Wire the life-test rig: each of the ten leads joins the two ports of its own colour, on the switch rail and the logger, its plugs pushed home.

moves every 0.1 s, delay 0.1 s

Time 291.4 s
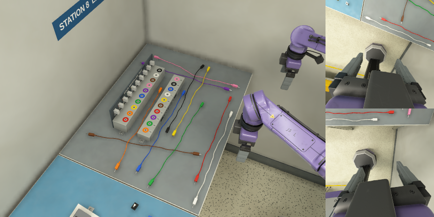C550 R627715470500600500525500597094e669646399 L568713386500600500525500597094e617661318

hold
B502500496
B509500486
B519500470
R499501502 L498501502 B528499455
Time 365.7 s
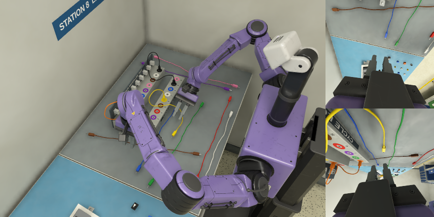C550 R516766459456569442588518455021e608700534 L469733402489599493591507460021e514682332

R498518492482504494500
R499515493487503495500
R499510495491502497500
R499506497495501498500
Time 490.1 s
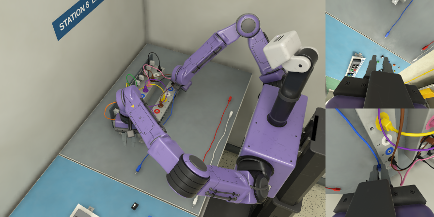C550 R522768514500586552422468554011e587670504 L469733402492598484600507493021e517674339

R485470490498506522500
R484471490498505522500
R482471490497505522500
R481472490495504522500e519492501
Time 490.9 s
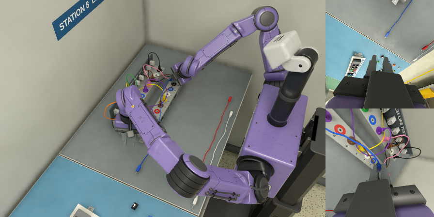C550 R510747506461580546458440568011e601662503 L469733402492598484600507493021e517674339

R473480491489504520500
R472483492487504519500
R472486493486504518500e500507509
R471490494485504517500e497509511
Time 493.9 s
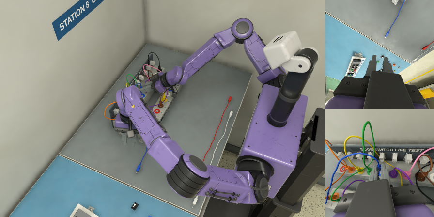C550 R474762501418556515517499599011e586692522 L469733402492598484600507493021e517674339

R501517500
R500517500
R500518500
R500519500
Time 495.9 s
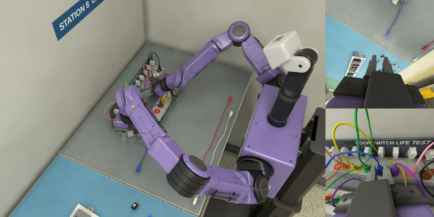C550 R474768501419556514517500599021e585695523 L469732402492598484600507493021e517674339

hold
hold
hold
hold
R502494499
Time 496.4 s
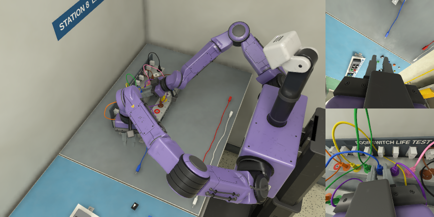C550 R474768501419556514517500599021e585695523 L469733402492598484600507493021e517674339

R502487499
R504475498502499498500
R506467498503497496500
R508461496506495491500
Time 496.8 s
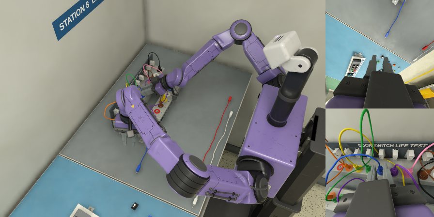C550 R475763501419557514516499599021e586692523 L469733402492598484600507493021e517674339

R509459495508493488500
R509460494510492485500
R510462493511491484500
R512465491512491483500
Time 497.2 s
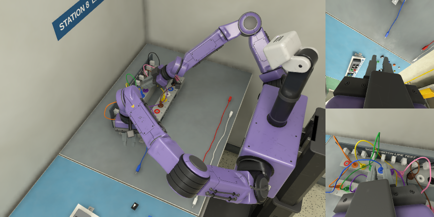C550 R478749499427566514507487599021e590676513 L469733402492598484600507493021e517674339

R514468488512490482500
R517471485511490481500
R519475482511489481500
R521478479511489481500
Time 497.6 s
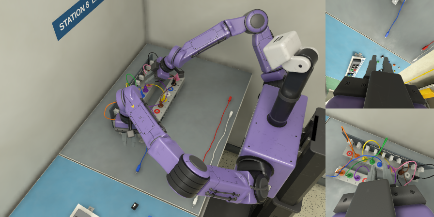C550 R483738495440578516492474596021e593669507 L469733402492598484600507493021e517674339

R522483477512489482500
R523487476512490482500e495491485
R524492475512490482500e494492483
R525496474512491482500e492492481
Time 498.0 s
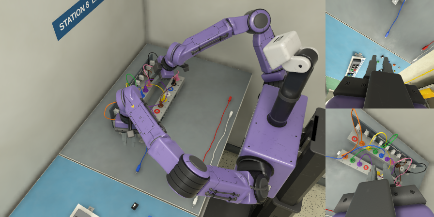C550 R490732487455587521474464590021e593666503 L469732402492598484600507493021e517674339

R525499474512491482500
R523501475511491484500
R520502478510492485500
R515502484507494489500
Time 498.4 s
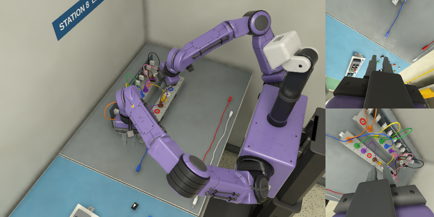C550 R499732478472591530454459579021e590662494 L469733402492598484600507493021e517674339

R510502490505496492500
R505501495
hold
hold
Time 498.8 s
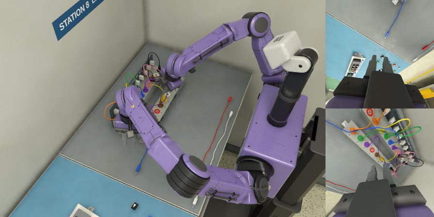C550 R502732475477591533449459576021e589662492 L469733402492598484600507493021e517674339

hold
B495500500
B483500502
B467500505
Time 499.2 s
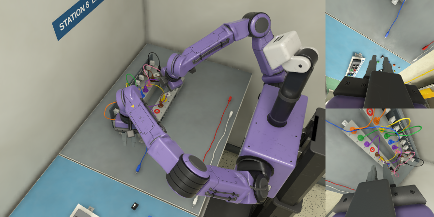C550 R503733475477591533449460576021e589662491 L469733403492598484599507492021e517674340

B456499512
B454499514
B463499513
B479499509
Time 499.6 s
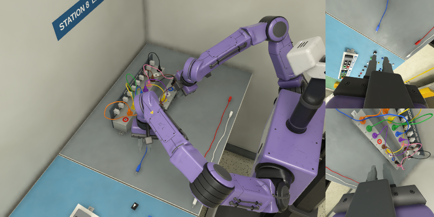C550 R519731467476591533449459576021e603662485 L486732394492598484599507493021e531674333

B493499500
B496499478
R497503503 L497502503 B492499454
R504499502 B488500439
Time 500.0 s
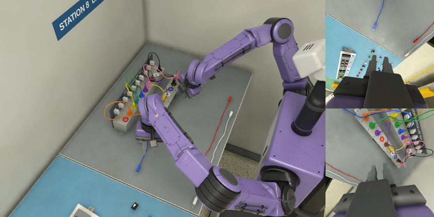C550 R522733468478592534450460577021e609662482 L487734396492598484599506491021e536674331

L507495502499501501500 B487500437
B488499444
B491499459
B496499478
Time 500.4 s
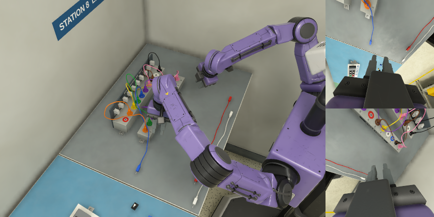C550 R543732483483591537464459584021e628662483 L496732418489598485596507474021e532674346

L497502497
R499500498
hold
hold
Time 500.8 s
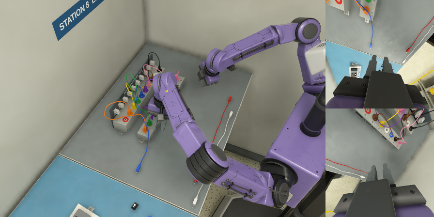C550 R544732484484591537466459585021e633662482 L496733420489598485596507472021e531674349

hold
hold
R504501505501499499500 L496502498498500501500 B500500500
R509503511501498497500 L492506496496501501500
R517505523502497493500 L486514493491502502500
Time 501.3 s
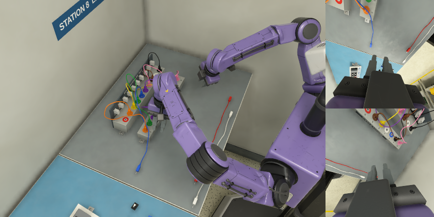C550 R545733485485591538465459584021e633662483 L495733419488598484596507471021e531674350

R525509534504495490500 L481522491487503503500
R533512545505494487500e516506520 L476532489483503505500
R538515552506493485500e519508524 L474540487480504506500
R541516555506492484500e520510525 L475546487478504507500
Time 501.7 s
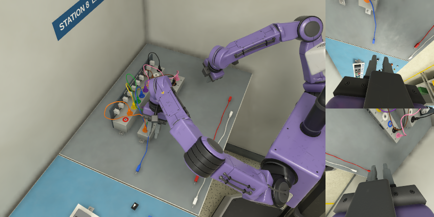C550 R554736496493591541456460580021e636662486 L489741416484594470594506468021e529675355

R542518556507492484500e520510523 L478548488478505507500
R542518556507492484500e519511521 L480550488478505506500
R542518555507492484500e518512520 L482550488479504506500
R539517551506493485500e516512518 L484547489480504506500
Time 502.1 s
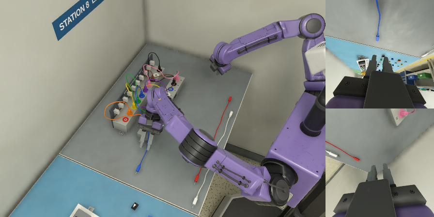C550 R569742518507587549439465571021e645667497 L481760411475580445592502461021e526685370

R534516544505494486500e514511515 L487542491483504505500
R525511534504495489500e509508511 L490532493488503504500
R517507523503497493500e506506507 L494522495492502503500
R509503511502498496500 L497511497
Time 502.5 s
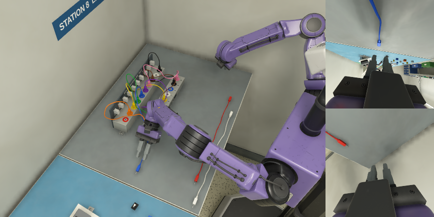C550 R579747530514584553431470566021e649670501 L477771409469569434591500458021e524692378

hold
hold
hold
R500500500 L500500500
L500501500
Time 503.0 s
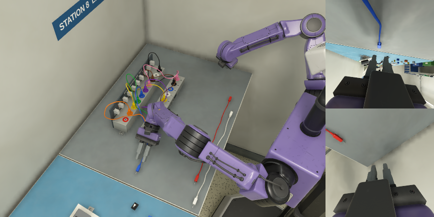C550 R580747532516582554429471565021e649671502 L477773409468567433590500457021e524694380

L498505498500498500500
L497510497500495500500
L494519495501493500500
L493524494501492500500
L493526493501494499500
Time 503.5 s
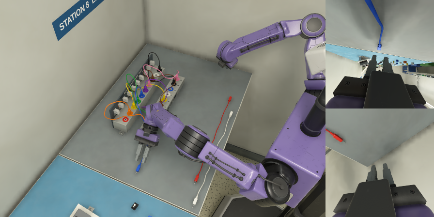C550 R580747532516582554429471565021e649671502 L475777407472567431593500462021e523698381

L495522494e494518502
L496516496500499500500e495514499
L498510497e497508499
L499505499
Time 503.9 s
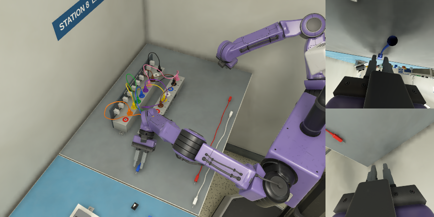C550 R580747532516582554429471565021e649671502 L474784406475567430594499466021e522703382

hold
hold
L500502499500500500479
hold
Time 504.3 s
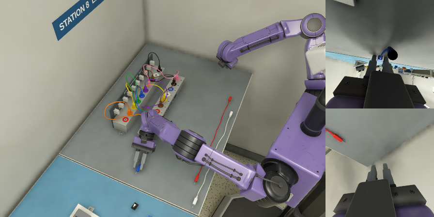C550 R580747532516583554430471565021e649671502 L473785406475567430594500466021e522704382

hold
hold
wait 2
L500497502501500500500
L500490504503499501500
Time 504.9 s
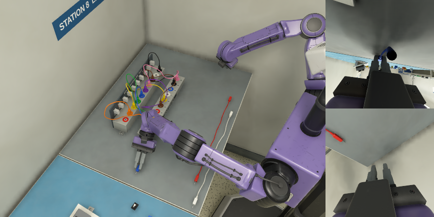C550 R580747532516582554430471565021e649671502 L473785406475567430594500466011e522703382

L501477510506498504500
L502464516509497506500
L504453524513497509500e508468490
L506448529516496511500e510466489
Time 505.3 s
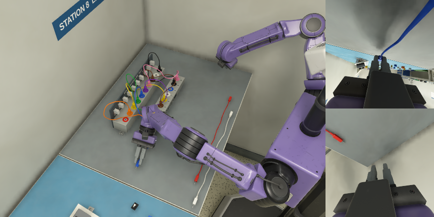C550 R580747532516582554429471565021e649671502 L474775410472572436595509469011e524696380

L508447534519496513500e512465489
L510448538520496513500e515467493
L512451543520497512500e516471496
L514454546520498511500
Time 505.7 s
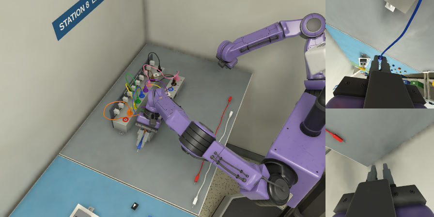C550 R580747532516582554429471565021e649671502 L476759421464579450593528477011e527687377

L517458550521499510500
L518461553522499509500
L520464557523500508500e514487506
L521467559523500506500
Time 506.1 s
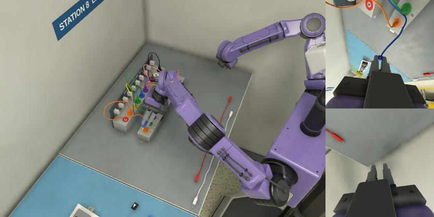C550 R580747532516582554430471565021e649671502 L483743441454585473589545489011e534677378

L523473562523501505500
L523477563524501503500
L524482565524501501500e509501516
L524486565524501498500e506506517
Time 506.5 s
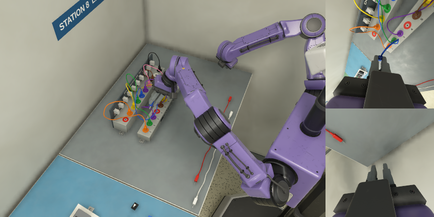C550 R580747532516582554429471565021e649671502 L491734462450587497587550501011e539676383

L524492564524501496500e504510519
L523498563524500494500e504513519
L522503561524500493500e503515520
L522509559523500492500e502517520
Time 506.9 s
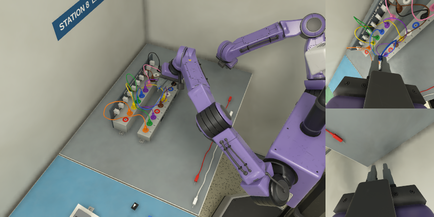C550 R580747532516582554429471565021e649671502 L499732484455587521589543515011e540680391

L521515557522499490500e501521520
L519520554522499489500e499523519
L517527550522498488500e497525517
L515533545521497488500e496526514
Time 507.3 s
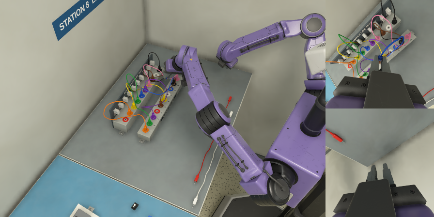C550 R580747532516582554430471565021e649671502 L505737501464584540593529524011e541685396

L513541538520496488500e494527512
L511546531518496488500
L507549523515496490500
L505547516512497492500
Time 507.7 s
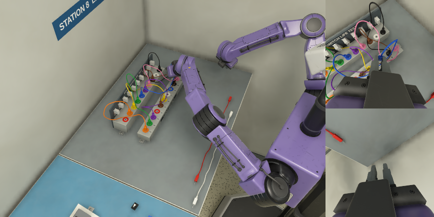C550 R580747532516582554429471565021e649671502 L510752515474577558594507533011e539696401

L503539509507498495500
L502528505504499497500
L501515502
L500507500
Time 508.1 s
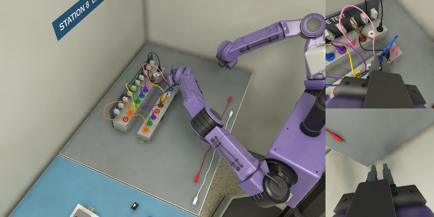C550 R580747532516582554429471565021e649671502 L511763518476574563594500535011e539701403

hold
hold
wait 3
L494497498
L489495497500501500500
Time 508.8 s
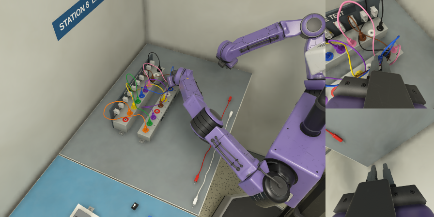C550 R580747532516582554430471565021e649671502 L511764518476574563594500535011e539702403

L483495496
L482498496
L484503497
L489507498
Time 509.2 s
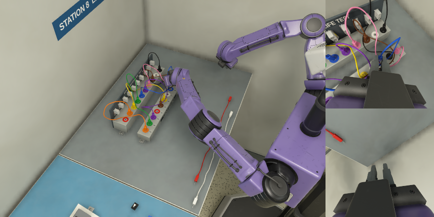C550 R580747532516582554429471565021e649671502 L506762517477574563594500534011e537703402

L495511499
L499514500
L501517500
L501516500
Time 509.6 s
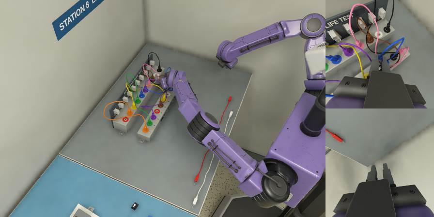C550 R580747532516582554430471565021e649671502 L504766516477574563594500534011e536706402

L500513500
L501510500
L507506501
L513503502e503496502
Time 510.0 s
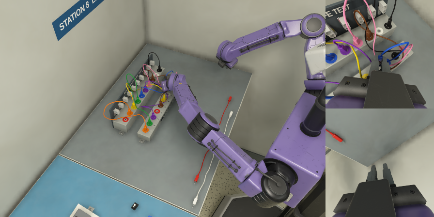C550 R580747532516582554430471565021e649671502 L504771516477574563594500534011e536708403

L518500503e503495502
L517500503
L513500502
L508501502
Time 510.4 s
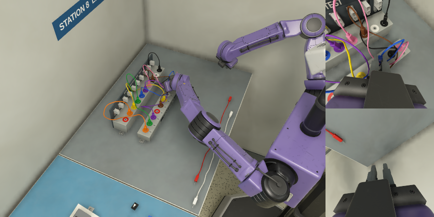C550 R580747532516582554430471565021e649671502 L509771517477574563594500534011e537706404

L504502501
L502505500
L501511500
L500517499
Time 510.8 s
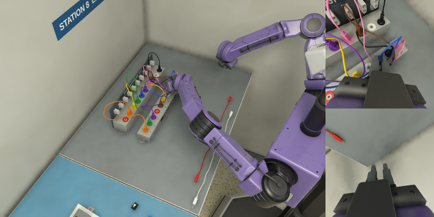C550 R580747532516582554430471565021e649671502 L511772518477574564594500534011e538706404

L499521499
L499519499
hold
hold
